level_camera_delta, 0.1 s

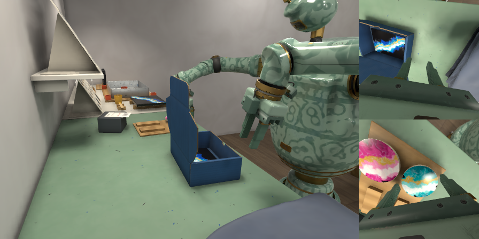R 12 354 1086, 1 100 -1, 91 -1 -41, 104. L 185 220 543, -19 97 16, 25 20 -95, 40. Base. Camera 391, 1 30 95, 100 -2 0

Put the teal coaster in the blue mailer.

R500505500500500500500 L500500500 B500500500
